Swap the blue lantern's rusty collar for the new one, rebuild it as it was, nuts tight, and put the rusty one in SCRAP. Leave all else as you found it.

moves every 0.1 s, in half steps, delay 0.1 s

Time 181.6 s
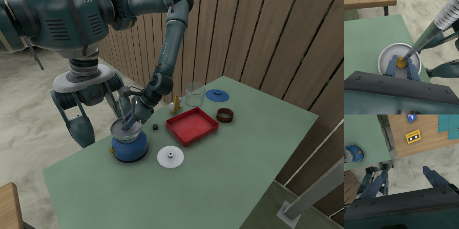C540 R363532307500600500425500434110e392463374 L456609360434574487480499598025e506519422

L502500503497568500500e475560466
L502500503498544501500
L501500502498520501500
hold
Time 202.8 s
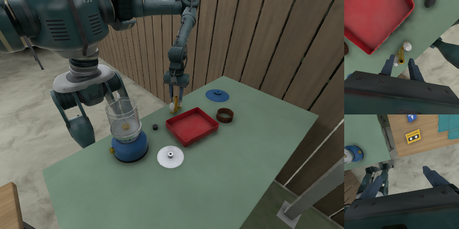C540 R363533307500600500425500434110e392463375 L507623423500600499407500537038e521533488

L501514502
L500504500
hold
hold
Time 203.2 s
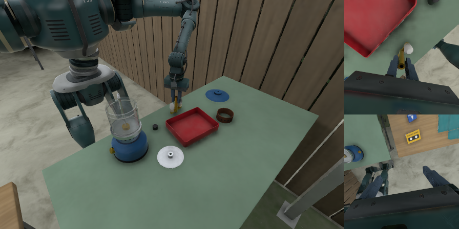C540 R363532307500600500425500434110e392463375 L507627423500600500407500537017e522534487

hold
L500496500
L500480500
L500456500
L500422500
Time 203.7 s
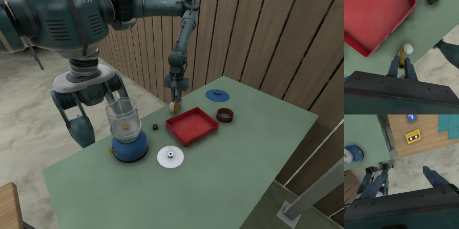C540 R363533307500600500425500434110e392463375 L507626423500600500407500537017e521534487

L499396498
L492378489
L482376476500502500500e498460494
L469380458502504499500
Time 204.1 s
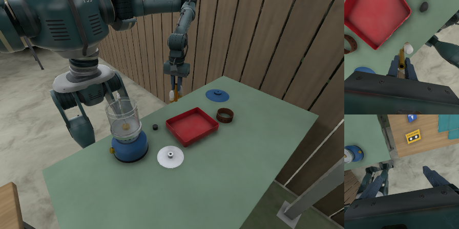C540 R363532307500600500425500434110e392463375 L506605423500600499407500537017e520529493

L457388443502504499500
L447398430500504500500
L441404422498504501500
L437412417498504501500e497442400
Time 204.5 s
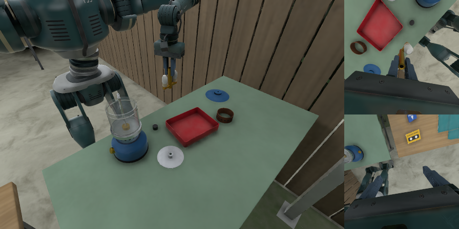C540 R363532307500600500425500434110e392463375 L497581411501600500408501540017e522519482

L433420415500506500500e486438392
L430426410500506500500e477442390
L429432406e467450390
L428438404498504501500e457458390
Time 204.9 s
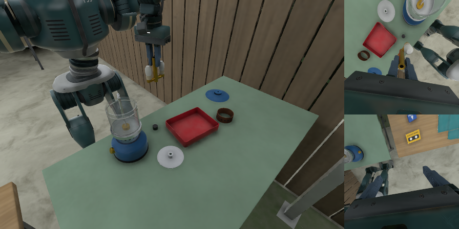C540 R363532307500600500425500434110e392463375 L485566396501600500410501543017e519506459

L425446404500504500500e448464391
L422458401500504500500e440472390
L425472404497504500500e437482400
L441498425e448496424
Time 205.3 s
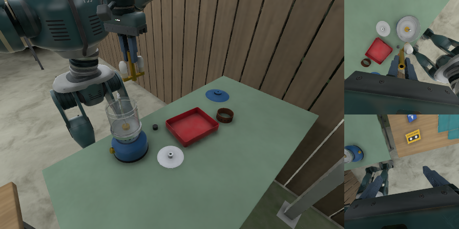C540 R363532307500600500425499434110e392463375 L467552373500600501411500545017e508498435

L461520449
L485528476
L497520492
L500510500
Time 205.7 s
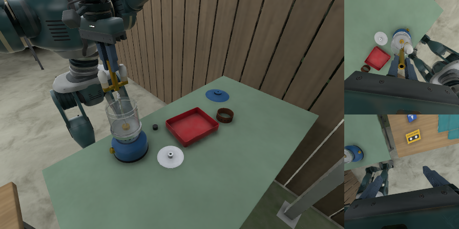C540 R363533307500600500425500434110e392463375 L458554362500600500411500546017e500499423

L501504502
hold
hold
hold
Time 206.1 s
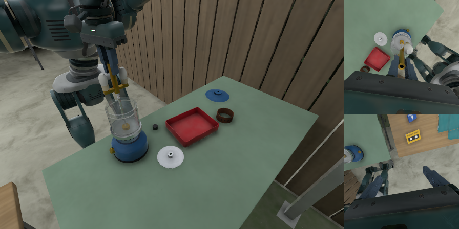C540 R363533307500600500425500434110e392463375 L458556361500600499411501546017e500500423

L503502500501500502500
L503504500
L503508500
L501510502
L498510501
